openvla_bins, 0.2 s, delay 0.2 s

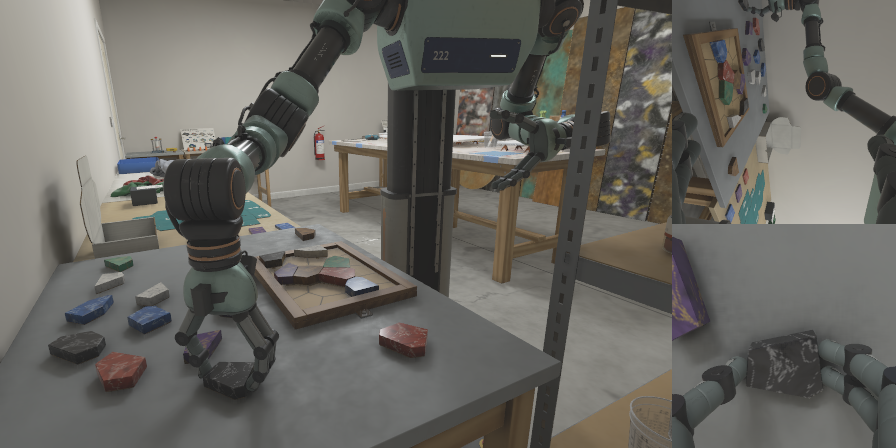R -136 187 489, 3 96 27, 97 3 -22, 54, tips 0 -36 146, 12 34 146, -12 36 147. L 344 -155 803, -95 24 -19, -18 -95 -27, 126, tips 0 75 145, 12 -74 147, -12 -74 147. Base. Camera 328, -3 -96 -27

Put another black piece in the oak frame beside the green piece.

128 124 127 128 128 128 75 128 134 126 128 125 127 128 123 127 128 128 128 128 128 128 255 128 128 128 128 128 128 128 128 128 128 128 128
